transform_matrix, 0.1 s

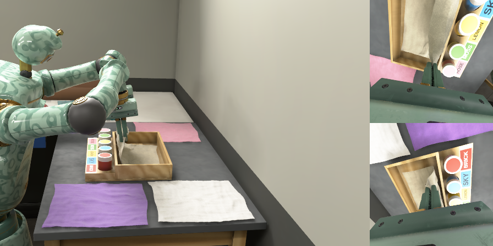R 494 -152 119, 15 0 -99, -99 0 -15, 2. L 493 40 120, 14 0 -99, -99 0 -14, 2. Base. Camera 417 -1481 585, 19 94 -29, 98 -18 6
right matrix: -0.001 -0.989 0.151 0.494 -1.000 0.002 0.005 -0.152 -0.005 -0.151 -0.989 0.119; gripper: 0.002
left matrix: -0.002 -0.990 0.142 0.493 -1.000 0.002 0.000 0.040 -0.001 -0.142 -0.990 0.120; gripper: 0.002
base: 0.000 0.000 0.000

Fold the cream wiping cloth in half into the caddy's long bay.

right matrix: -0.002 -0.991 0.131 0.500 -1.000 0.002 0.003 -0.152 -0.003 -0.131 -0.991 0.117
left matrix: -0.002 -0.993 0.121 0.499 -1.000 0.001 -0.005 0.041 0.005 -0.121 -0.993 0.117; gripper: 0.000
